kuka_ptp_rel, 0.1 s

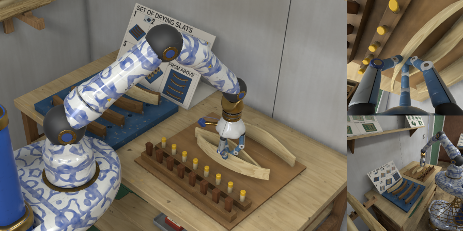R joints 32 46 11 94 -11 40 -20, 526 -206 96, 2 1 -100, 100 7 2, 4, tips 0 -15 147, 5 4 147, -7 4 146. Torso joints 561. Base. Camera -576 -957 1240, 59 53 -60, 68 -73 2

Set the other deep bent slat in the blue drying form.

PTP_REL {A1 -1.02, A2 -2.26, A3 0.28, A4 1.15, A5 0.42, A6 1.09, A7 1.10}
GRIP(0.0)
